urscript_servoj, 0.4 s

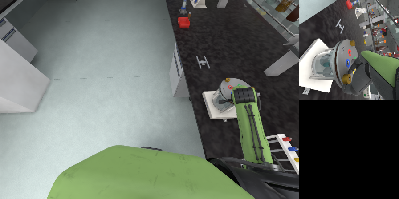R joints 5 38 108 -80 4, 485 -452 1031, -8 -57 -82, 99 -14 0, 19, tips 15 23 124, 15 70 126, 6 43 74, -10 40 66. Torso joints 851. Base. Camera 115 8 1589, 48 6 -87, 13 -99 0
servoj([0.0821, 0.6556, 1.8904, -1.3908, 0.0728])
rq_move(204)
set_thumb([0.015, 0.023, 0.124])
set_index([0.015, 0.070, 0.126])
set_middle([0.006, 0.043, 0.074])
set_ring([-0.010, 0.040, 0.066])
set_torso([0.851])
set_base([0.000, 0.000, 0.0000])

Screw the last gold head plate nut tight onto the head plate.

servoj([0.0995, 0.6489, 1.8798, -1.4147, 0.0883])
rq_move(227)
set_thumb([0.015, 0.028, 0.124])
set_index([0.015, 0.064, 0.126])
set_middle([0.007, 0.043, 0.073])
set_ring([-0.010, 0.040, 0.065])
set_base([0.000, 0.000, -0.0001])
